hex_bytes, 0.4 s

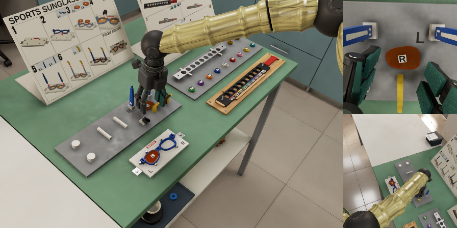R 6 771 840, -1 100 0, 82 0 57, 63. Camera 802, 7 70 72, 100 -10 0

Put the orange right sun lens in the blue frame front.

80580A86C80080080070B
